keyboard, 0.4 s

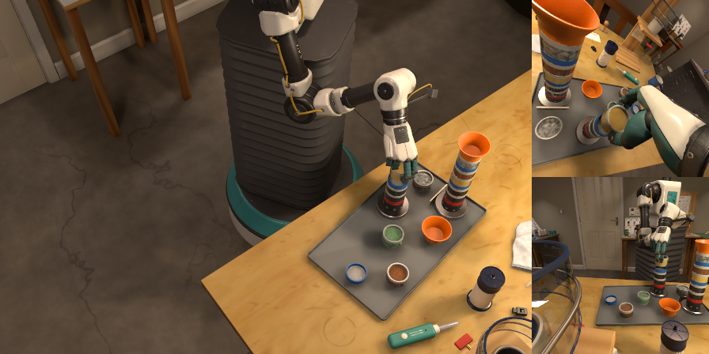R 307 1320 961, 0 100 0, 23 0 -97, 49, tips 15 15 124, 24 79 125, 7 79 125, -10 43 56, -22 42 51. Base. Camera 2257, -3 82 58, 100 3 0

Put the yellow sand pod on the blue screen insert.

> f14 w3 x15
